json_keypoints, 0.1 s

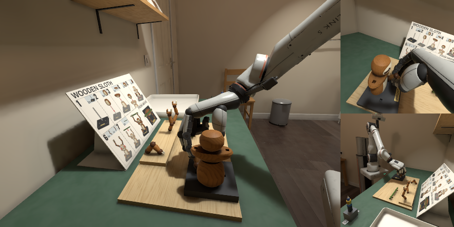R 494 99 85, 2 39 -92, 92 35 17, 10, tips 22 50 175, 33 80 177, 8 82 177, -15 61 79, -32 60 72. Camera 315 462 360, 55 -75 -35, -82 -57 -6
{"arm": {"points": [491.4, 52.9, 195.3, 480.3, 94.1, 82.1, 507.9, 104.4, 87.2], "thumb": [21.7, 49.6, 175.4], "index": [32.8, 80.1, 177.4], "middle": [8.4, 81.6, 177.3], "ring": [-14.6, 61.1, 78.9], "little": [-31.5, 59.7, 71.6]}}

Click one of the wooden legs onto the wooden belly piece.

{"arm": {"points": [491.0, 54.5, 192.8, 484.5, 97.4, 80.5, 503.0, 104.3, 83.8], "thumb": [22.3, 75.5, 165.4], "index": [31.2, 66.7, 172.5], "middle": [7.8, 68.5, 171.1], "ring": [-14.6, 61.0, 78.7], "little": [-30.9, 59.7, 71.8]}}
